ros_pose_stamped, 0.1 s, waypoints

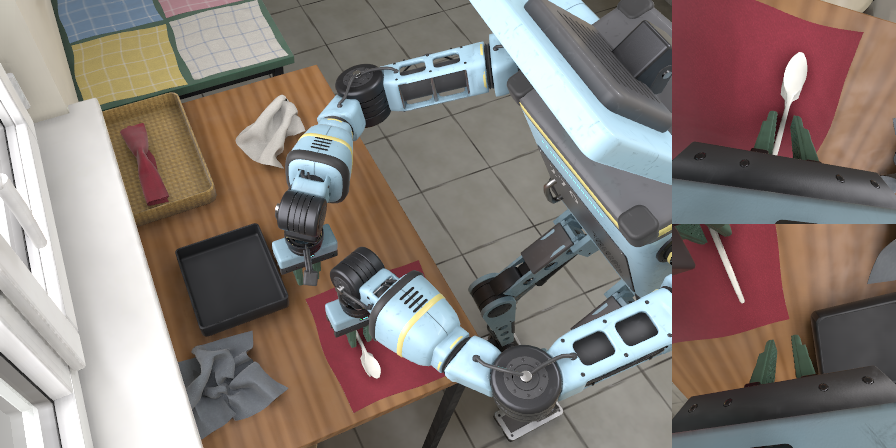R 580 -148 57, 0 1 -100, 100 -1 0, 22. L 531 -2 24, -1 10 -100, 100 0 -1, 21. Base. Camera 771 449 1148, -22 -52 -83, -92 39 0
right_pose: {position: {x: 0.5802, y: -0.1479, z: 0.0570}, orientation: {x: -0.710, y: -0.704, z: -0.002, w: 0.004}}
right_gripper: {position: 0.0219}
left_pose: {position: {x: 0.5311, y: -0.0024, z: 0.0235}, orientation: {x: -0.707, y: -0.705, z: -0.032, w: 0.038}}
left_gripper: {position: 0.0209}
base: {forward: 0.0000, left: 0.0000, turn_left: 0.000}

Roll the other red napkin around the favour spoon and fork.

right_pose: {position: {x: 0.5802, y: -0.1442, z: 0.0564}, orientation: {x: -0.711, y: -0.703, z: -0.002, w: 0.000}}
left_pose: {position: {x: 0.5329, y: 0.0022, z: 0.0445}, orientation: {x: -0.710, y: -0.702, z: -0.033, w: 0.036}}
base: {forward: 0.0000, left: 0.0006, turn_left: 0.000}
